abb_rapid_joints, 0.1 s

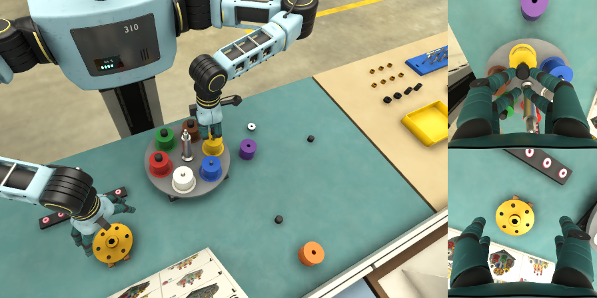R joints 93 48 -98 103 -89 84 119, 472 -187 108, -1 0 -100, -44 90 1, 112, tips 18 -66 131, 19 66 131, -19 66 131, -19 -66 131. L joints 104 54 -102 134 -85 85 70, 337 151 146, 0 2 -100, 99 -17 0, 17, tips 19 17 131, 19 -16 130, -19 -9 128, -19 9 128. Torso joints 729. Base. Camera 751 -51 783, -45 29 -84, 44 89 7
T_ROB_R: MoveAbsJ [92.6,47.6,-98.0,102.9,-89.1,83.7,118.8], vmax, fine, tool0;
T_ROB_R: g_MoveTo 111.7;
T_ROB_R: Set_thumb [18.4,-65.9,131.1];
T_ROB_R: Set_index [18.6,66.1,131.2];
T_ROB_R: Set_middle [-18.6,65.9,131.3];
T_ROB_R: Set_ring [-18.6,-65.9,131.2];
T_ROB_L: MoveAbsJ [104.2,53.6,-102.1,134.4,-84.7,84.6,70.0], vmax, fine, tool0;
T_ROB_L: g_MoveTo 16.6;
T_ROB_L: Set_thumb [18.9,16.8,130.8];
T_ROB_L: Set_index [18.6,-16.0,130.5];
T_ROB_L: Set_middle [-18.6,-9.1,128.4];
T_ROB_L: Set_ring [-18.6,9.2,128.3];
Set_torso [729.3];
Set_base [0.0,0.0,0.0];

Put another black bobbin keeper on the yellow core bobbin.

T_ROB_R: MoveAbsJ [90.6,47.1,-99.0,98.5,-91.3,81.4,116.2], vmax, fine, tool0;
T_ROB_R: g_MoveTo 111.4;
T_ROB_R: Set_thumb [18.4,-65.8,130.9];
T_ROB_R: Set_index [18.6,66.1,131.3];
T_ROB_R: Set_middle [-18.6,65.8,131.3];
T_ROB_R: Set_ring [-18.6,-65.8,131.3];
T_ROB_L: MoveAbsJ [104.1,53.6,-102.0,134.4,-84.6,84.4,70.1], vmax, fine, tool0;
T_ROB_L: g_MoveTo 2.1;
T_ROB_L: Set_thumb [18.9,11.5,128.6];
T_ROB_L: Set_index [18.6,-9.1,128.4];
T_ROB_L: Set_middle [-18.6,-9.1,128.0];
T_ROB_L: Set_ring [-18.6,8.9,128.1];
